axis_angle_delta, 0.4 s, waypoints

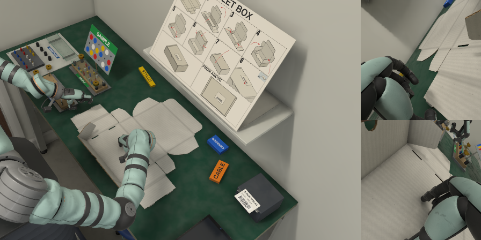R 449 -23 12, 0 1 -100, 8 100 1, 54, tips 11 -8 104, 12 82 106, 5 36 59. L 426 242 49, 29 -7 -96, -88 38 -29, 29, tips 13 -11 91, 13 -68 91, 5 -36 62. Base. Camera 11 -763 1216, 45 47 -76, 77 -63 6

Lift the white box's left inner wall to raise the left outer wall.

right position: -0.1 -0.1 -1.2; rotation: -0.91 0.41 -0.01 0.8; gripper: 5.1; thumb: 0.2 0.5 0.1; index: 0.1 0.0 0.0; middle: 0.0 0.0 0.1
left position: 0.4 1.8 -2.5; rotation: 0.09 -0.01 1.00 12.4; gripper: 2.8; thumb: -0.1 0.0 0.0; index: 0.0 0.0 0.0; middle: 0.0 0.0 0.0
base: 0.0 0.0 0.0
